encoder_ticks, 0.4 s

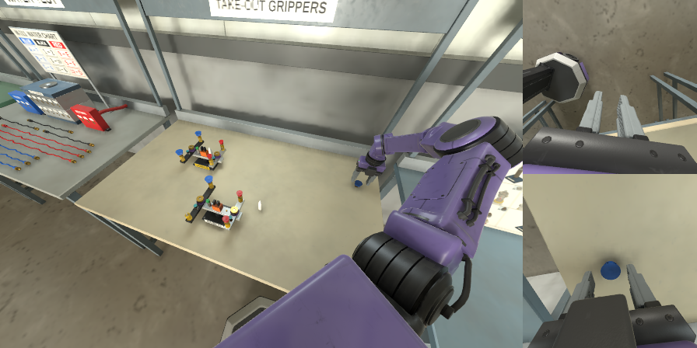R joints 155 65 -32 74 126 57 -4, 335 -696 46, 0 0 -100, 76 65 0, 54. L joints 134 104 62 126 -38 -137 2, 350 429 221, 0 0 -100, 96 27 0, 26. Torso joints 735. Base. Head -30 48. Camera 118 -39 669, 58 -33 -75, -50 -87 0
3812,2790,1683,2889,3477,2697,2008,54,3568,3230,2751,3478,1620,487,2072,26,735,0,0,2048,1708,2598

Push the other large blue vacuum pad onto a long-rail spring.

3754,2827,1738,2872,3453,2675,2029,54,3568,3230,2751,3478,1620,487,2072,26,735,0,0,2048,1708,2598
